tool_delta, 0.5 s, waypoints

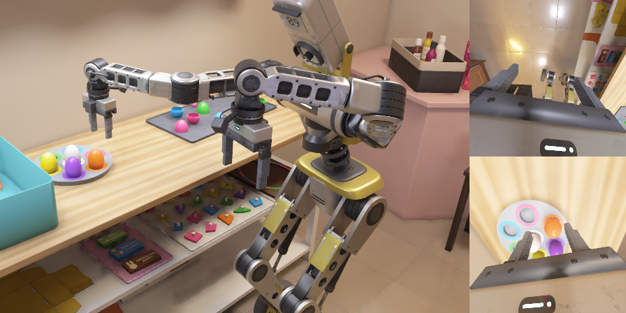R -397 752 1575, 0 100 0, 78 0 -63, 64. L 47 554 997, 0 100 0, -59 0 81, 110. Base. Camera 882, 2 46 89, 100 -5 0

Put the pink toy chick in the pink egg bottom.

R686458497500500557468 L500500500 B500500500
